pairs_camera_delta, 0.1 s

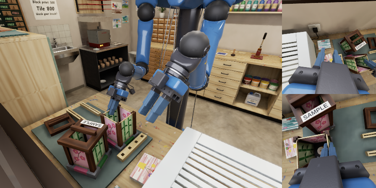R -149 88 726, -36 93 -1, -79 -30 54, 6. L 19 56 415, -55 83 8, -52 -42 74, 28. Base. Camera 590, 0 -87 -49

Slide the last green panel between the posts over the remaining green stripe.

R: position x=+0 y=+5 z=+3 grip=+22 | L: position x=+0 y=+0 z=+0 | base forward=+0 left=+0 turn_left=+0.0
